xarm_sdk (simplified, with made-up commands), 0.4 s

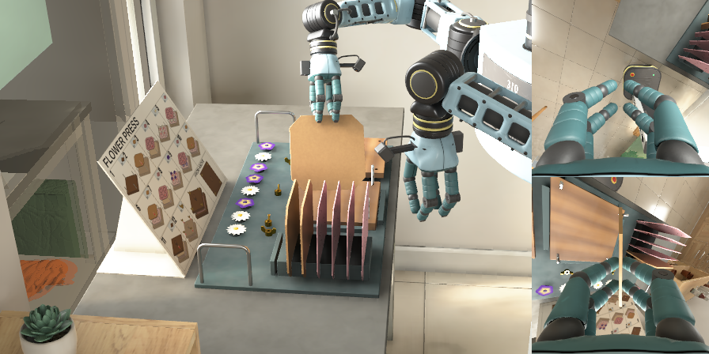R 370 -309 232, 15 50 -85, 6 86 51, 0, tips 19 -7 131, 19 8 131, -19 8 131, -19 -8 131. L 391 260 316, 0 0 -100, 0 -100 0, 8, tips 19 12 131, 19 -12 131, -19 -12 131, -19 12 131. Base. Camera 931 1372 1028, -21 -86 -47, -96 27 -5
right.set_servo_cartesian([370.3, -308.8, 232.1, 149.1, 5.3, 172.5])
right.set_gripper_position(0)
right.move_thumb(18.6, -7.3, 131.1)
right.move_index(18.6, 8.2, 131.0)
right.move_middle(-18.6, 7.8, 131.0)
right.move_ring(-18.6, -7.8, 131.0)
left.set_servo_cartesian([391.4, 260.0, 316.0, -180.0, 0.1, 0.1])
left.set_gripper_position(58)
left.move_thumb(18.6, 11.8, 131.1)
left.move_index(18.6, -12.0, 131.1)
left.move_middle(-18.6, -11.5, 130.7)
left.move_ring(-18.6, 12.0, 130.9)
base.move(0.0, 0.0, 0.0)

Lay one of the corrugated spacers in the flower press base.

right.set_servo_cartesian([346.9, -313.4, 167.0, 141.9, 0.0, 154.8])
right.move_thumb(18.6, -0.7, 128.3)
right.move_index(18.6, -1.0, 127.0)
right.move_middle(-18.6, -1.0, 127.2)
right.move_ring(-18.6, 1.7, 127.0)
left.set_servo_cartesian([391.4, 260.1, 316.2, -180.0, 0.0, 0.0])
left.move_thumb(18.6, 11.7, 131.1)
left.move_index(18.6, -12.4, 131.2)
left.move_middle(-18.6, -11.6, 131.2)
left.move_ring(-18.6, 11.6, 131.2)
